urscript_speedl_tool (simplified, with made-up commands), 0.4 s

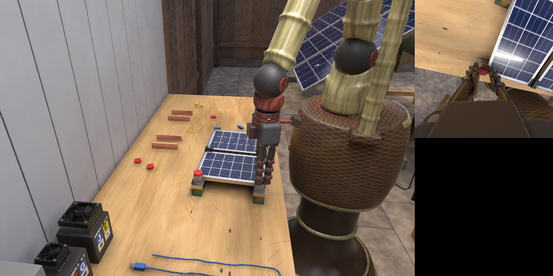R 150 497 697, 0 100 0, -16 0 99, 24. Base. Camera 584, 0 47 88, 100 1 0

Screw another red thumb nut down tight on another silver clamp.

speedl(in_tool([-0.001, 0.001, 0.000, 0.00, 0.00, 0.76]), a=5)
rq_move(228)
set_base([0.000, 0.000, 0.000])
